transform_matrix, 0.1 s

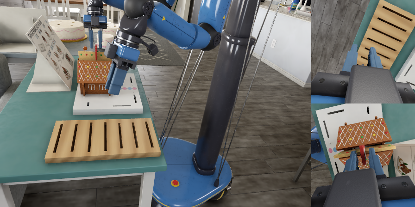R 510 13 232, -3 34 -94, 100 9 0, 26. L 413 448 252, 28 19 -94, 31 -94 -10, 26. Base. Camera 378 1033 549, -13 -86 -50, -99 10 9
right matrix: -0.088 0.996 -0.035 0.510 0.936 0.095 0.339 0.013 0.341 -0.003 -0.940 0.232; gripper: 0.026
left matrix: 0.908 0.314 0.278 0.413 0.267 -0.944 0.193 0.448 0.323 -0.101 -0.941 0.252; gripper: 0.026
base: 0.000 0.000 0.000

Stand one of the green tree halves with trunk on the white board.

right matrix: -0.080 0.996 -0.032 0.510 0.937 0.086 0.339 0.011 0.341 -0.003 -0.940 0.234
